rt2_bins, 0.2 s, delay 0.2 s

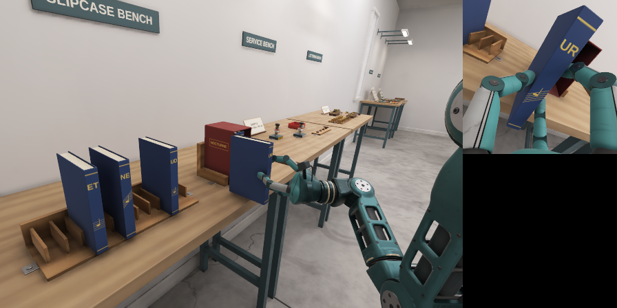R 389 -285 106, 92 -38 3, -38 -92 0, 43, tips 0 -16 153, 32 18 153, -32 18 152. Base. Camera 336 354 377, 23 -92 -32, -97 -26 5

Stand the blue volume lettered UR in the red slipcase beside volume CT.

0 118 102 127 128 128 128 206 128 128 128 128 128 128 128 128 128 128 128 128
